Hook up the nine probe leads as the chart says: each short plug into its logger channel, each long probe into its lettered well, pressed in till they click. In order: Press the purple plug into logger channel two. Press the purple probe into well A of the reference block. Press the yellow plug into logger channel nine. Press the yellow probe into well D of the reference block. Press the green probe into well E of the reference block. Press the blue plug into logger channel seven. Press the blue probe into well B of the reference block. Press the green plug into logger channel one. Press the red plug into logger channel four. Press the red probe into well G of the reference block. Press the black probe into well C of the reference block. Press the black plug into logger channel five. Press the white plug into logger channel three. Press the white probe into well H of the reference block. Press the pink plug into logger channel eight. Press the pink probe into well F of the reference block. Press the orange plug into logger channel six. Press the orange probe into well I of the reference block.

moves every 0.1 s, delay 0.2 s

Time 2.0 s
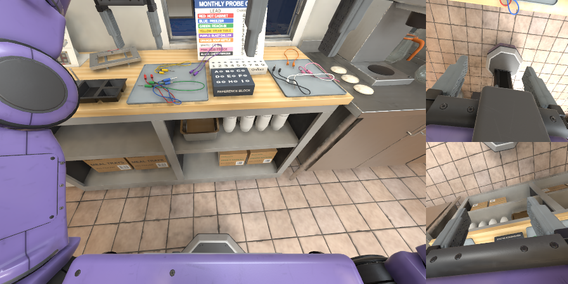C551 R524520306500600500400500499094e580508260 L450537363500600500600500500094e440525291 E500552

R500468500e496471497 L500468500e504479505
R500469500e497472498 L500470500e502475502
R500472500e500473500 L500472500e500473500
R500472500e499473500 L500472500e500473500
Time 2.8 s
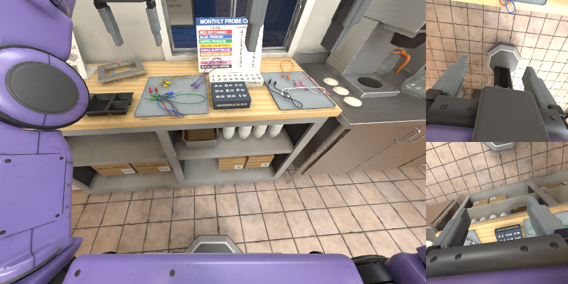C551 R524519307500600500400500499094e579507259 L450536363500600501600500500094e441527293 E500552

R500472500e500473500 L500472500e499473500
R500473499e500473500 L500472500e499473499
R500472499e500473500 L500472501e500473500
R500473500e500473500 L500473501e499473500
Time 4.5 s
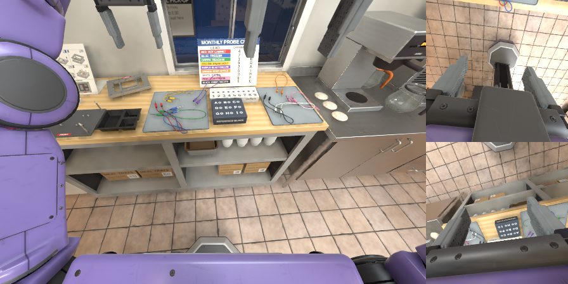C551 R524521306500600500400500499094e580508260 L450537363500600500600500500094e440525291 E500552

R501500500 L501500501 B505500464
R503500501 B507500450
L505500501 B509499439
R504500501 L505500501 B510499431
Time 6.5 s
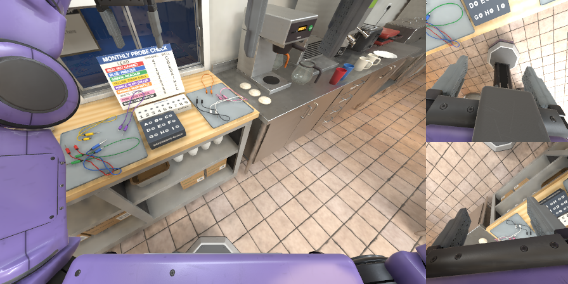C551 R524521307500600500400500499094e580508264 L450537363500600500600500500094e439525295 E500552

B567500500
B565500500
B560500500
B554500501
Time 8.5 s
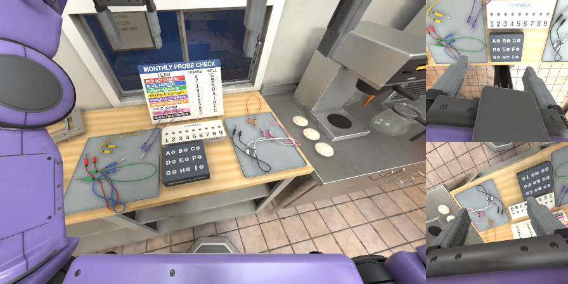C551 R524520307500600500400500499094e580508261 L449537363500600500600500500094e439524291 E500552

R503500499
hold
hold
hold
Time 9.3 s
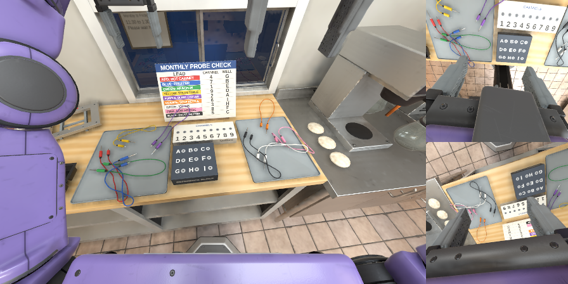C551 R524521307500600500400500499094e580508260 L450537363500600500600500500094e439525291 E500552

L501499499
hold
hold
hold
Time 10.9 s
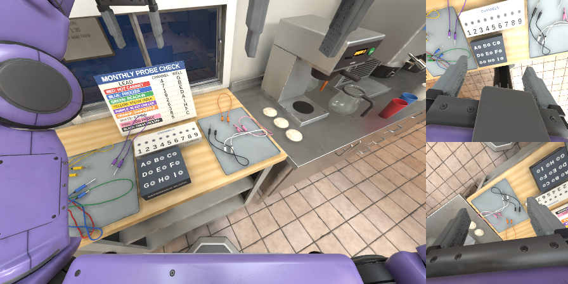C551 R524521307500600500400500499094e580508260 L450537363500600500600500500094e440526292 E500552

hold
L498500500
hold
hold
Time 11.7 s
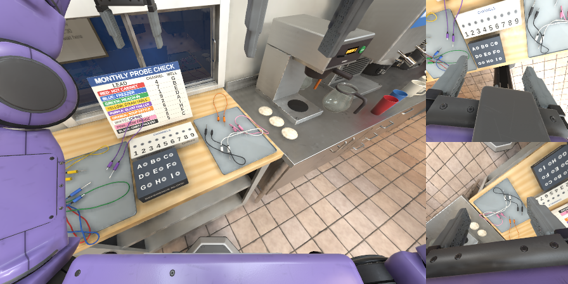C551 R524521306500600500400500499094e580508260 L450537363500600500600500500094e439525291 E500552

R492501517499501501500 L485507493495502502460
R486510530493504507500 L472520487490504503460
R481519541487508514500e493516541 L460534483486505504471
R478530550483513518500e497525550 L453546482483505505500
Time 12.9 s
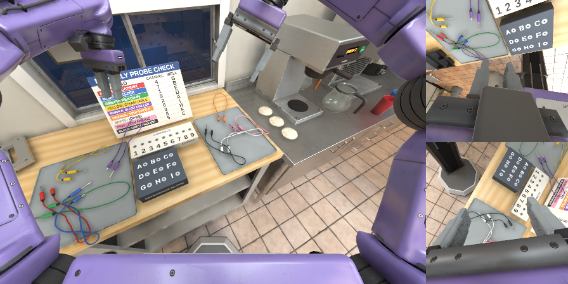C551 R510548347451582470418469549094e574530295 L415575350487592462599508485027e414527288 E500552

R497552557487527516500 L462558492487503501500e481533515
R498552556488527517500 L463559492488502500500
R499552555489527519500 L463559493488502500500
R500551553491527520500e511545515 L465560494488502500500
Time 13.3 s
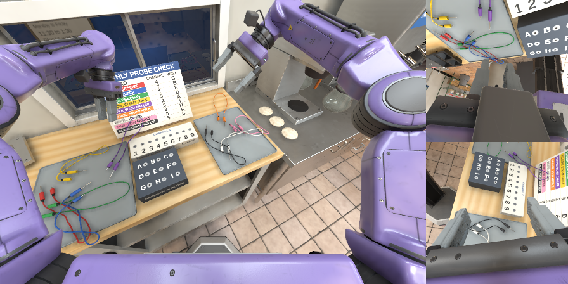C551 R508567367428564475445468577094e574544303 L401596347485584448598506481027e407539293 E500552

R503548550493526521500 L468560495488502500500
R506540543495523520500 L472557496489502500500
R506532535497519518500 L477550496491501500500
R505522524498513513500 L485538496494501500500
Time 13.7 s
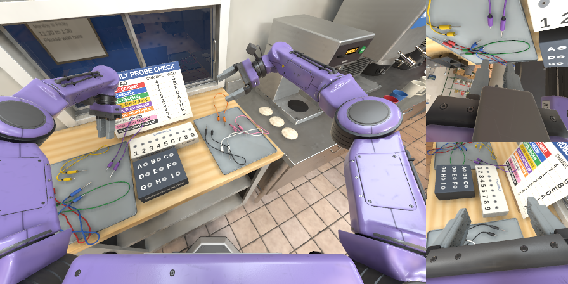C551 R508584386410542495480469593094e578560307 L389617345484575435598502479027e407556301 E500552

R504515515499508508500 L491525496
R502507508 L496513498
R501503503
hold
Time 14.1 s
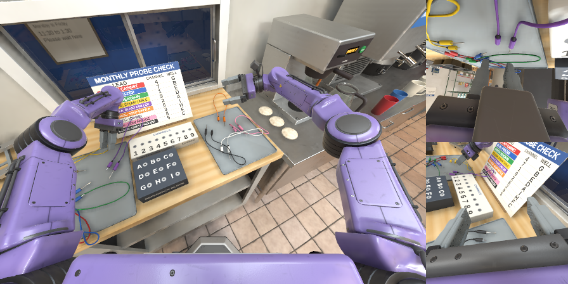C551 R509593394404528508499470595094e578567308 L383631343484570430597500478027e408566303 E500552

hold
hold
L498506492501496500500
L496514483501492499500e481495491
L494524477500490499500e478500489
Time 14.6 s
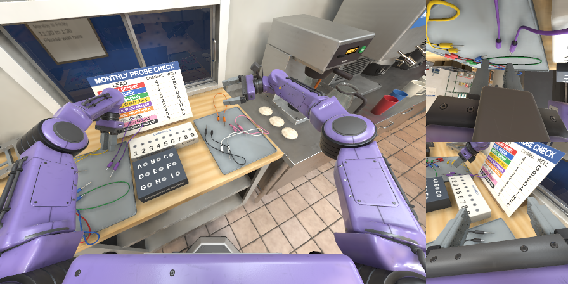C551 R509593395404528508499470595094e578567308 L383631344484570430597500478027e407566303 E500552

L495529479500490499500
L496529485500493500500
L498524492
L500517496
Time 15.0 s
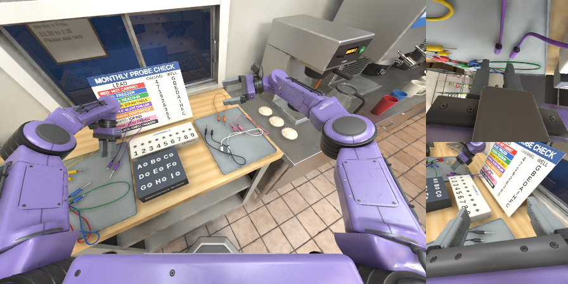C551 R509593395404528508499470595094e578567309 L381640337493570429599499489027e401567300 E500552

L501510499
L500505499
hold
hold
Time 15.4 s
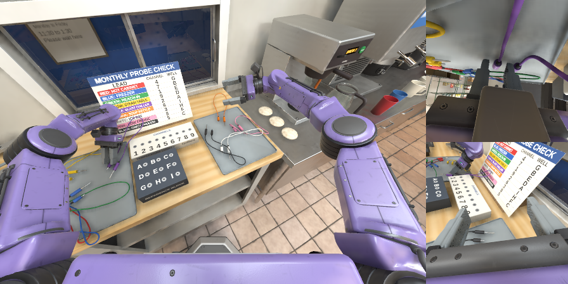C551 R509593395404528508499470595094e578567308 L381646335494570429600500491027e401570300 E500552

L500500500
L500500500500500500473
hold
hold
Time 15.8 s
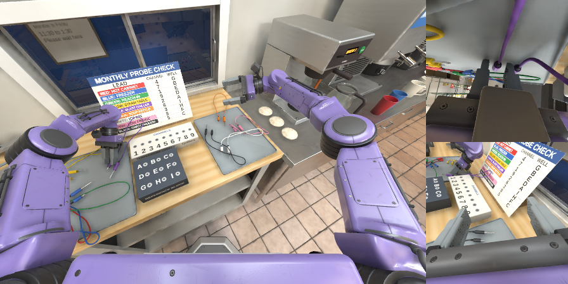C551 R509593395404528508499470595094e578567308 L381646335494570429600500491026e401570300 E500552

hold
hold
hold
hold
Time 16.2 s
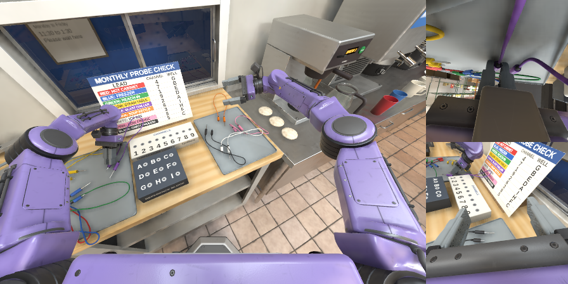C551 R509593395404528508499470595094e578567308 L381646335494570429600500491012e401570300 E500552

hold
hold
hold
hold
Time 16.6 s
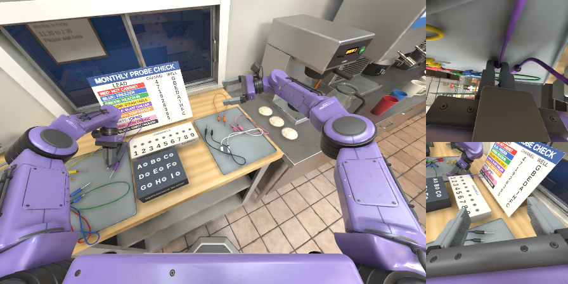C551 R509593395404528508499470595094e578567308 L381646335494570429600500491012e401570300 E500552

L500496500
L501489500501500500500
L502475500503501500500
L504463501507503501500
L507460502514505502500e478452474
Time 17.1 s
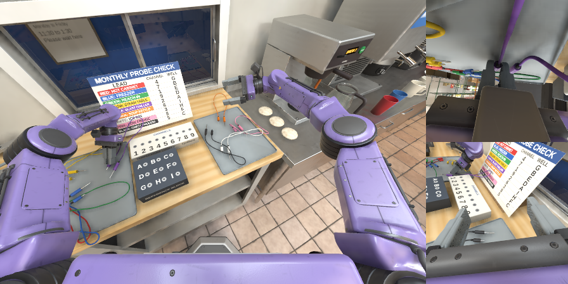C551 R509593395404528508499470595094e578567308 L381644335494571430600500491012e400566299 E500552

L510464503521507502500
L515470505526506502500
L518475507528505501500
L522479508529503501500e472478455
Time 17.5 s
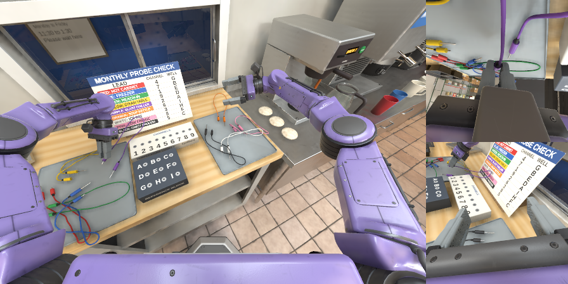C551 R509593395404528508499470595094e578567308 L383631336487583445599505485012e391549287 E500552

L525483509529501500500e473488456
L527485510529498499500e475496459
L529488510529496498500
L530490511529494497500
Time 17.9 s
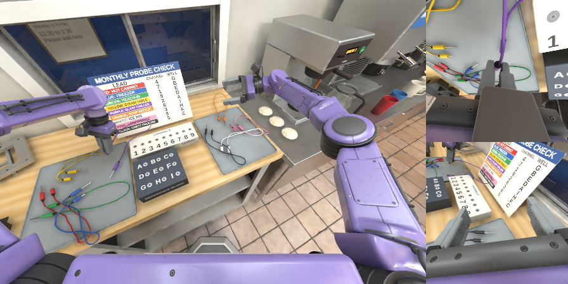C551 R509593395404528508499470595094e578567308 L391623339485596478598512485012e381543272 E500552

L532493512530492497500
L532497513530489497500e486510478
L532500514530488497500e489510484
L530504516529486498500e495506494
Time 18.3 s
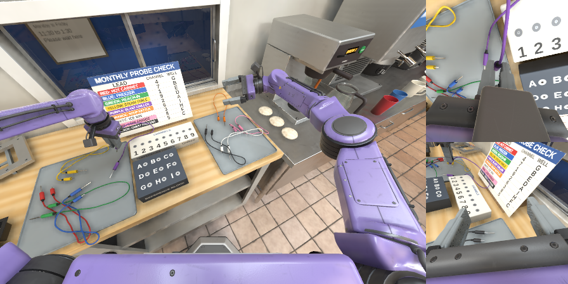C551 R509593395404528508499470595094e578567308 L402620343487598514599513498012e375544261 E500552

L527507518529484498500e501500503
L522513521529482499500e508496516
L517516523528482500500e513497527
L510517523523485500500
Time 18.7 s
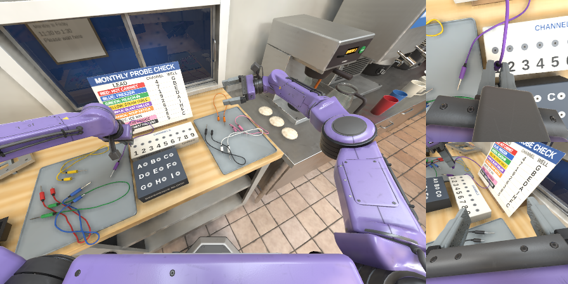C551 R509593395404528508499470595094e578567309 L412622349483588545598508520012e375545262 E500552

L503516520517489501500
L498511515511493501500
L496507509
hold
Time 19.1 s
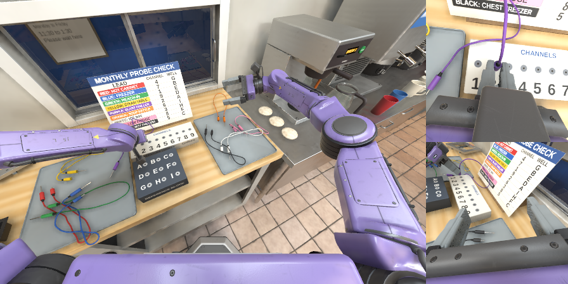C551 R509593395404528508499470595094e578567308 L416627357474573563592501538012e380545271 E500552

hold
hold
hold
L499502499
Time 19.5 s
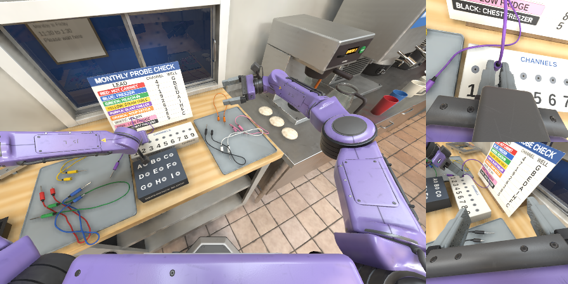C551 R509593395404528508499470595094e578567308 L415628358472571564592500540012e380545272 E500552

L499504497
L499505495
L499505495
L499505497
L499506499
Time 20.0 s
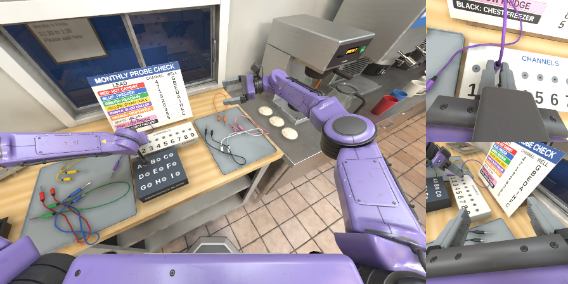C551 R509593395404528508499470595094e578567308 L415630357472571564592500540012e380546272 E500552

L499507500
L500508500
hold
L500504499
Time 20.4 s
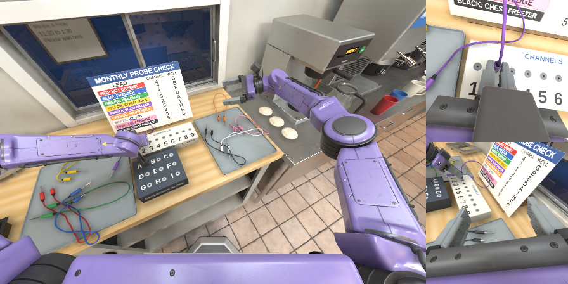C551 R509593395404528508499470595094e578567308 L414632357472571564592500540012e380547273 E500552

L500503499500500499500
hold
hold
L500507499
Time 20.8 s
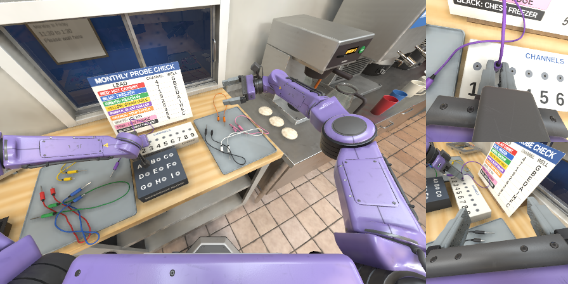C551 R509593395404528508499470595094e578567309 L414632357472570565592500540012e379547273 E500552

L500511499
L500512500
L500512500
L500512500
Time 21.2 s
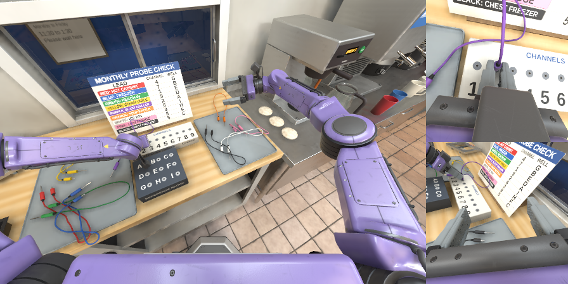C550 R509593395404528508499470595094e578567309 L414633357472570566592500540012e380548274 E500552

L500511500
L500509500
hold
L500506500
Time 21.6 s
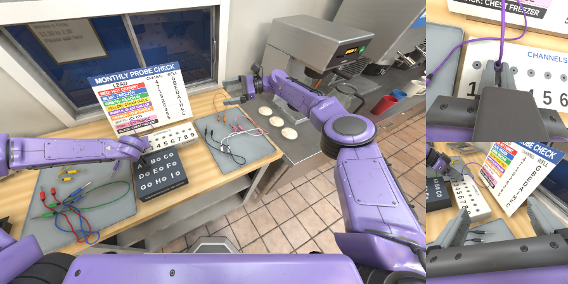C550 R509593395404528508499470595094e578567309 L414635357471569566592500540012e380548275 E500552

L500504500497500499510
L500502500497500499509
L500500500
hold
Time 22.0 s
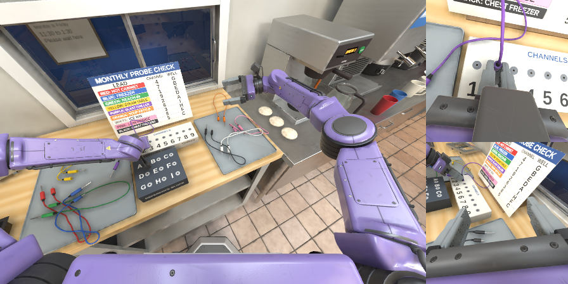C551 R509593395404528508499470595094e578567309 L414635357472570565592500540022e380548274 E500552

hold
hold
hold
hold
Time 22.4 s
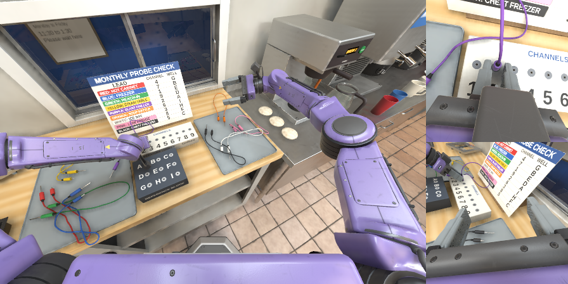C551 R509593395404528508499470595094e578567309 L415635357472571564592500540021e380548274 E500552

hold
L500499500
hold
hold
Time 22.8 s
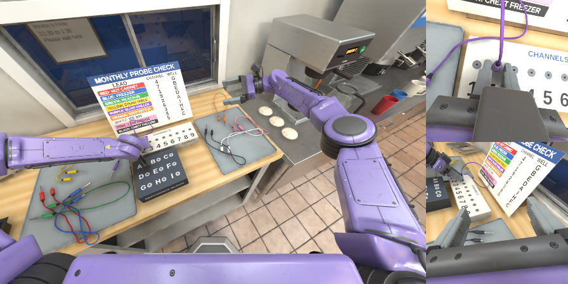C551 R509593395404528508499470595094e578567308 L415635357472571564592500540021e380548274 E500552

hold
L501497497
L503493493
L506485486
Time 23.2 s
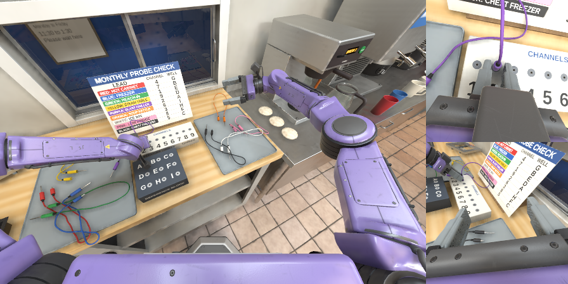C551 R509593395404528508499470595094e578567308 L415634356472571564592500540021e380548273 E500552

L508478481499500500506
L506466481495502501500
L502456485488505501500e493485471
L492454495480510502500e496484473
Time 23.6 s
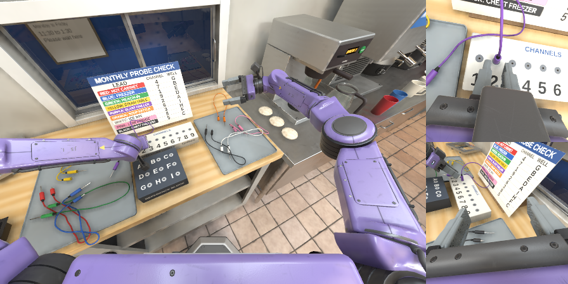C551 R509593395404528508499470595094e578567308 L417627351472572563592501539021e378545268 E500552

L483457506474513503500e502485486
L478466514470515503500e509485502
L478475517469516502500
L479484517468516502500
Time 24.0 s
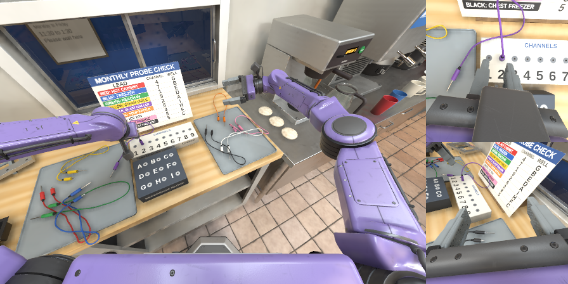C550 R509593395404528508499470595094e578567309 L412612351477587545596513524027e378540262 E500552

L480490515469516502500
L482495512469515501500
L484499510470514500500e529505543
L486504507470513500500e531511545
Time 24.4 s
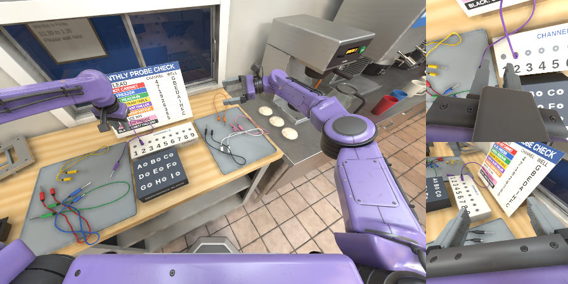C551 R509593395404528508499470595094e578567308 L404608357481597512598520498027e386536273 E500552

L488507506470512500500e534517546
L490509503470511499500
L491510500470510499500
L493511497472508498500
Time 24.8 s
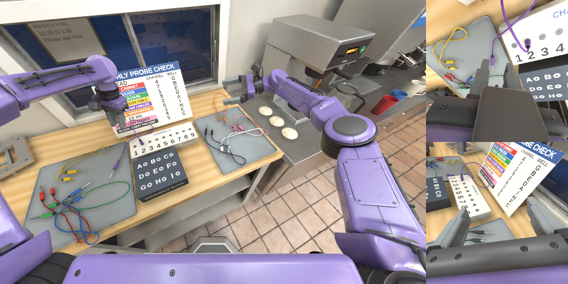C551 R509593395404528508499470595094e578567308 L400609359481596478596514476027e398541289 E500552

L495511495476507499500
L497508495483504499500
L498505495489503500500
L499502497494501500500
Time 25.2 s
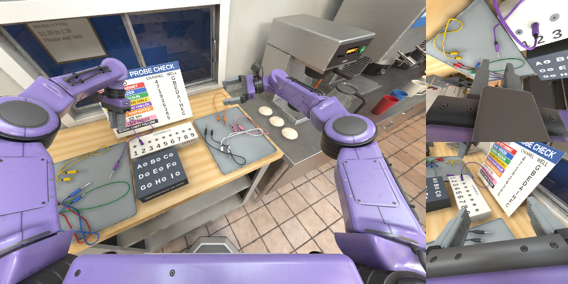C551 R509593395404528508499470595094e578567308 L398613357480585451594502465027e410552301 E500552

hold
hold
hold
L498498498502498499500
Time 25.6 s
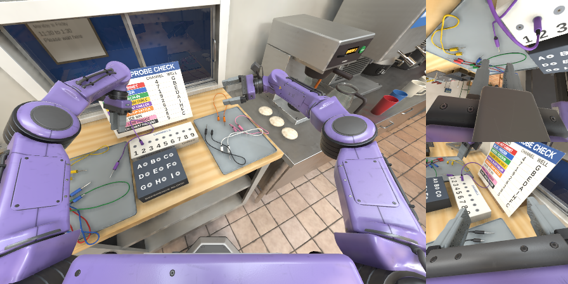C551 R509593395404528508499470595094e578567308 L398614357480582447593500464027e412555303 E500552

L496496494504494498500
L489498483508488497500
L482502472510482496500e450477464
L477506464510480497500
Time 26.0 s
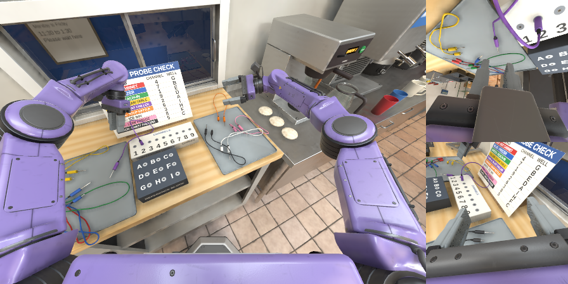C551 R509593395404528508499470595094e578567308 L396613355484585449596500471027e407551300 E500552

L479508464509481498500
L486511473506486499500
L494511484503491500500
L499508494
